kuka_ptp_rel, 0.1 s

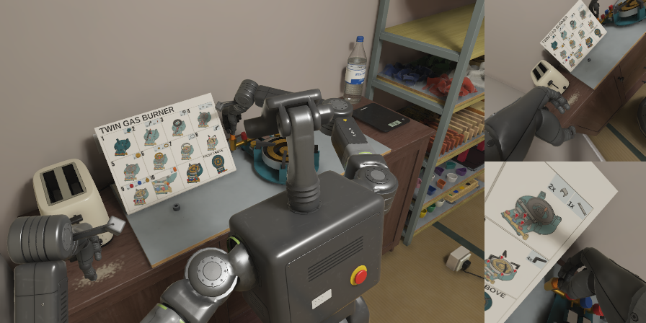R joints 103 31 -87 66 69 -66 39, 708 -197 120, 1 0 -100, 100 1 1, 2, tips 15 38 125, 24 56 126, 6 54 124, -10 40 66, -22 39 60. L joints 124 114 -56 130 118 -103 10, 215 408 258, 0 0 -100, -97 26 0, 34, tips 15 -23 124, 23 -71 126, 6 -71 126, -10 -40 66, -22 -39 60. Torso joints 186. Base. Camera -366 374 847, 71 -40 -59, -53 -85 -5

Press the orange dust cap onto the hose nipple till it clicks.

R: PTP_REL {A1 -0.36, A2 0.06, A3 -0.03, A4 0.07, A5 -0.24, A6 0.31, A7 0.14}
R: GRIP(2.9)
L: PTP_REL {A1 -0.01, A2 -0.06, A3 0.06, A4 0.01, A5 0.02, A6 -0.02, A7 0.08}
